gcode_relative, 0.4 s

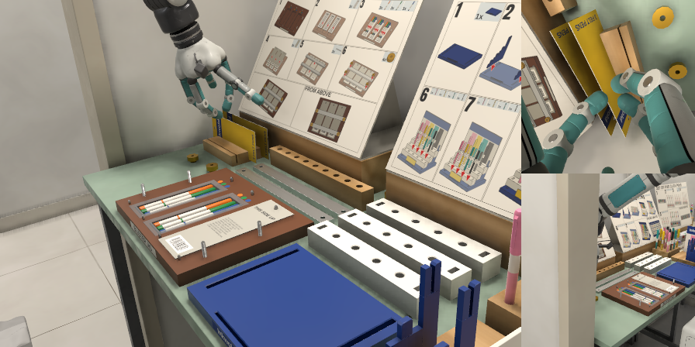R 642 106 117, 32 -2 -95, -23 97 -10, 158, tips 0 -126 121, 17 -6 147, 11 15 147, -69 95 129, -8 -3 146. Base. Camera 205 -822 392, 45 81 -39, 85 -52 -9

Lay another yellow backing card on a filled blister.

G91 G1 X27.5 Y7.4 Z-21.6 A-0.5 B-2.1 C2.6 S157.9
M100 (thumb) 0.0 1.5 1.5
